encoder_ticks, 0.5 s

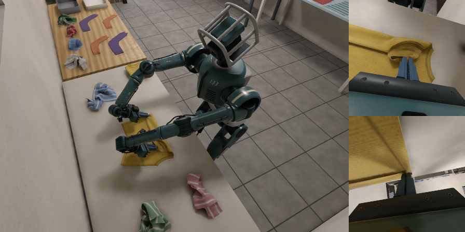R joints 88 10 -121 46 -42 113 -148, 438 -137 885, -80 0 -60, 0 -100 0, 2. L joints 88 -5 -139 23 152 -115 21, 482 106 893, -73 0 -69, -1 100 0, 3. Torso joints 367. Base. Camera 651 683 1879, -29 -57 -77, -90 44 1
3048,2165,677,2567,1574,3336,361,2,3052,1997,463,2305,3783,735,2291,3,367,0,0,2048

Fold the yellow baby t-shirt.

3043,2160,676,2557,1575,3343,358,0,3056,1973,366,2276,3870,733,2265,2,367,0,0,2048
